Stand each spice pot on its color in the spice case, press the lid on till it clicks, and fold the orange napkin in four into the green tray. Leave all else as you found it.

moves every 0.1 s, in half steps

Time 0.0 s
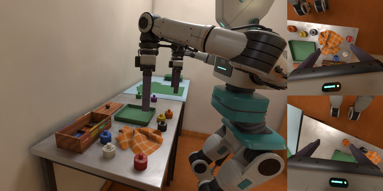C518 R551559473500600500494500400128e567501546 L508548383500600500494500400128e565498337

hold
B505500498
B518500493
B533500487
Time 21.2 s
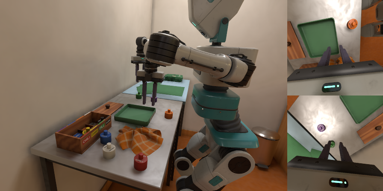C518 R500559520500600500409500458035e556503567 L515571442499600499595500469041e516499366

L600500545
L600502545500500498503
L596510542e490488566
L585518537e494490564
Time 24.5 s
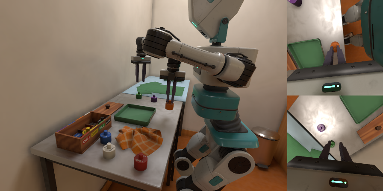C518 R500559520500600500409500458035e556503567 L543569454500600500595500469015e514495385

L500452500
L500476500
hold
L500500500
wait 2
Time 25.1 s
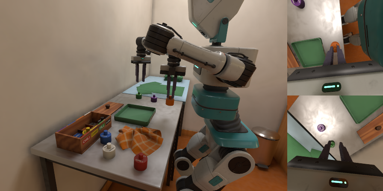C518 R500559520500600500409500458035e556503567 L543564454500600499595500469015e515491384

B499500495
B497500485
B495500474
B493500464
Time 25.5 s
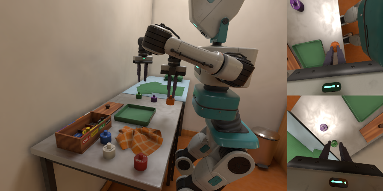C518 R504559524500600500407500462035e563503569 L544564456500600499593500465015e514492388

R500500502 L500498502 B491500455
R502500502 B489501447
R502500502 B488501440
B487501433
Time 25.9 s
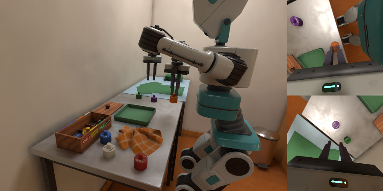C518 R522559539500600500403500478035e588503574 L551564466500600499587500450015e510491403

R500500502 B485501428
B485501425
L502500500 B485501424
B484501423
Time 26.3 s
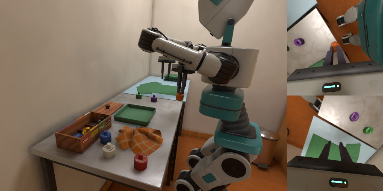C518 R552559555500600500400500500035e624503574 L564564477500600499573500432015e509491426

B484501423
B485501425
L500500500502500500500 B486501429
B487501435
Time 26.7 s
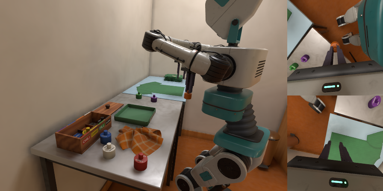C518 R586559564500600500403500524035e660503566 L579564485500600500555500417015e513491448

B488501441
B490501448
L498500500 B492500457
R498500498 B493500466
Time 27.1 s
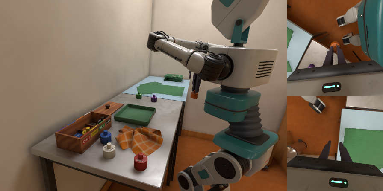C518 R609559565500600500408500539035e683503555 L590564489500600500541500409015e519491462

B495500476
B497500486
R496500501 L498500498
hold
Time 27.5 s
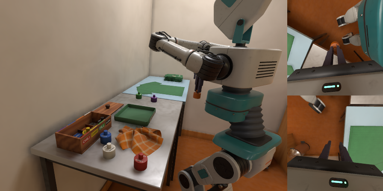C518 R616559564500600500410500544035e689503551 L593564489500600500536500407015e521492466

hold
hold
hold
L480500491500496500500
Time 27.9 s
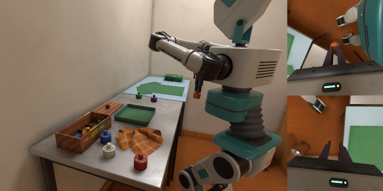C518 R616559564500600500410500544035e689503551 L592564489500600500537500407015e521492466

L456500481500492500500
L431500472500490500500
L413500465500488500500
L407500460498484500500
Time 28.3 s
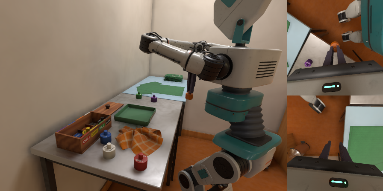C518 R616559564500600500410500544035e689503551 L576564482501600501545500411015e509494453

L402500459498484502500
L402500459498484502500e450518386
L402500459498484502500e461518383
L402500459498484502500e471522379
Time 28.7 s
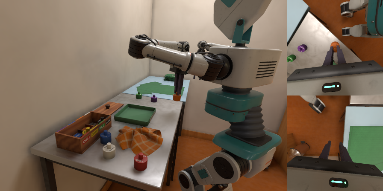C518 R616559564500600500410500544035e689503551 L554564473501600500555500417015e498499427

L402500459500484502500
L402500457500484502500
L403500453498484502500
L405500450498484502500
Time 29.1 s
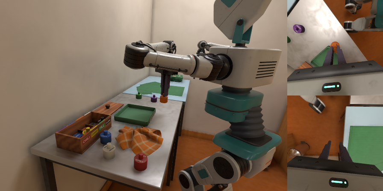C518 R616559564500600500410500544035e689503551 L533564463501600501565500424015e496506400

L407500448498486502500
L408500446498484502500
L408498444498484502500
L408498444498484502500
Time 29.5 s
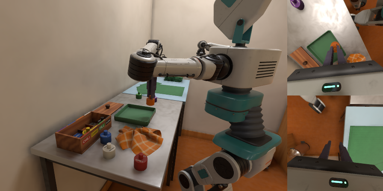C518 R616559564500600500410500544035e689503551 L513564450501600501574500433015e502513379

L410500443498484500500
L410500441498484500500
L408500442500484502500
L408498444500484502500e524518470
